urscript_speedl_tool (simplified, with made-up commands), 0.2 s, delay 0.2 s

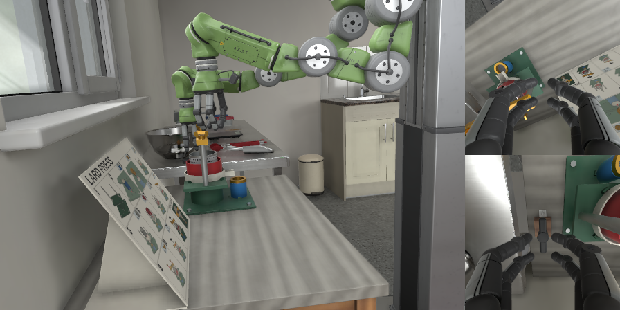R -174 237 1338, 1 100 0, 9 0 -100, 30, tips 19 -23 146, 18 23 146, -18 23 147, -18 -22 147. L -66 120 1002, 1 100 0, -41 0 -91, 15, tips 19 15 147, 18 -16 146, -18 -16 146, -18 16 146. Base. Camera 399, -2 21 98, 100 7 0

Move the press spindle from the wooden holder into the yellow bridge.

right: speedl(in_tool([0.000, -0.005, 0.007, 0.00, 0.02, -0.01]), a=5)
right: rq_move(194)
right: set_thumb([0.000, 0.000, 0.000])
right: set_index([0.000, 0.000, 0.000])
right: set_middle([0.000, 0.000, 0.000])
right: set_ring([0.000, 0.000, 0.000])
left: speedl(in_tool([0.000, 0.000, 0.000, 0.00, 0.00, 0.00]), a=5)
left: rq_move(224)
left: set_thumb([0.000, 0.000, 0.000])
left: set_index([0.000, 0.000, 0.000])
left: set_middle([0.000, 0.000, 0.000])
left: set_ring([0.000, 0.000, 0.000])
set_base([0.000, 0.000, 0.00])
